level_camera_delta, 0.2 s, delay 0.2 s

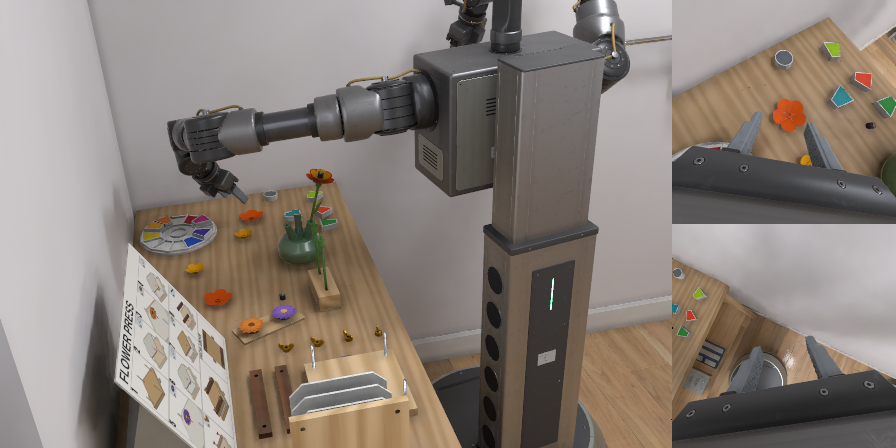R 287 598 2008, -22 92 32, 66 -10 75, 59. L -331 879 1830, 36 79 49, 80 1 -60, 59. Base. Camera 962, -3 47 88, 100 6 0

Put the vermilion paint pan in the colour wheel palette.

R500500500500500500500 L611500511499504500500 B500500500
